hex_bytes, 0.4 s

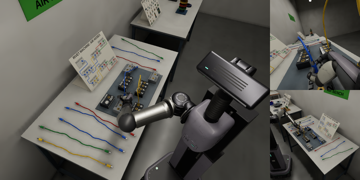R -38 1045 859, -55 47 69, 78 0 63, 2, tips 17 28 89, 15 47 91, 6 38 52, -8 36 47. Base. Camera 1118, 3 76 65, 100 -4 0

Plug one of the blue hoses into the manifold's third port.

7FD7FC804800800800FFF800800800800800800800800800800800800800800800
